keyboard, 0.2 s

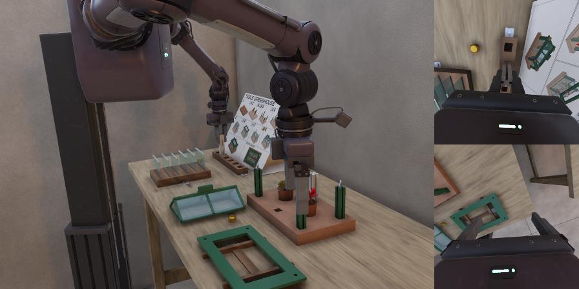R 131 309 723, 0 100 0, 0 0 -100, 110. L -11 454 1723, 0 100 0, 93 0 36, 20. Base. Camera 1391, -2 27 96, 100 7 0

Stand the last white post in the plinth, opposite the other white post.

L> r17 x20
